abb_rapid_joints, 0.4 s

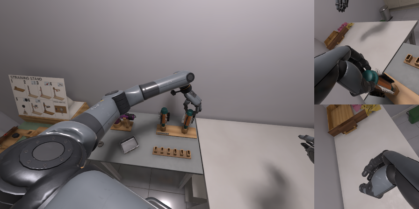R joints 4 43 1 123 22 -89 145, 575 -396 341, 79 31 -54, -8 -81 -58, 17, tips 17 30 124, 25 64 124, 6 63 124, -13 40 66. L joints 58 35 -48 73 94 -74 -56, 627 59 241, 0 0 -100, 7 100 0, 28, tips 17 -24 124, 25 -68 125, 6 -69 125, -13 -41 57. Torso joints 799. Base. Camera 122 37 756, 64 32 -70, 44 -90 0
T_ROB_R: MoveAbsJ [3.8,43.3,0.5,122.8,22.3,-88.7,144.9], vmax, fine, tool0;
T_ROB_R: g_MoveTo 17.2;
T_ROB_R: Set_thumb [16.6,29.8,123.8];
T_ROB_R: Set_index [25.1,63.9,124.3];
T_ROB_R: Set_middle [5.6,63.2,124.4];
T_ROB_R: Set_ring [-13.1,40.1,66.4];
T_ROB_L: MoveAbsJ [58.1,34.8,-47.7,73.0,94.0,-74.1,-56.4], vmax, fine, tool0;
T_ROB_L: g_MoveTo 28.0;
T_ROB_L: Set_thumb [17.4,-23.9,123.6];
T_ROB_L: Set_index [25.4,-68.0,124.8];
T_ROB_L: Set_middle [5.6,-68.9,124.8];
T_ROB_L: Set_ring [-13.4,-41.5,57.2];
Set_torso [798.6];
Set_base [0.0,0.0,0.0];

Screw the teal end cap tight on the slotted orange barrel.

T_ROB_R: g_MoveTo 17.3;
T_ROB_R: Set_thumb [17.3,30.1,123.8];
T_ROB_R: Set_index [24.9,63.9,124.3];
T_ROB_R: Set_middle [5.6,63.1,124.4];
T_ROB_R: Set_ring [-13.2,39.9,66.1];
T_ROB_L: MoveAbsJ [63.6,28.7,-47.6,59.8,98.4,-84.6,-75.5], vmax, fine, tool0;
T_ROB_L: g_MoveTo 31.5;
T_ROB_L: Set_thumb [17.7,-22.5,123.5];
T_ROB_L: Set_index [25.5,-70.6,124.4];
T_ROB_L: Set_middle [5.6,-71.3,124.9];
T_ROB_L: Set_ring [-13.4,-41.5,58.2];
Set_base [0.1,0.0,0.0];
